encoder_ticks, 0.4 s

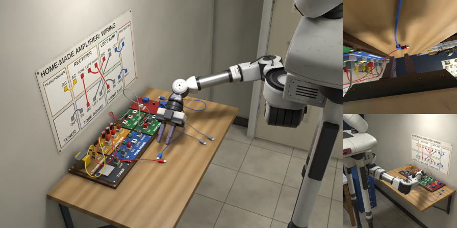R joints 78 81 -105 108 133 -60 98, 655 2 52, -4 82 -57, -100 -5 0, 25. Torso joints 679. Base. Camera 150 935 959, 36 -72 -59, -90 -43 -3
2933,2975,858,3273,3561,1368,3163,25,679,0,0,2048

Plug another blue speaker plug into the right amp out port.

2901,2957,821,3281,3536,1427,3171,25,679,0,0,2048
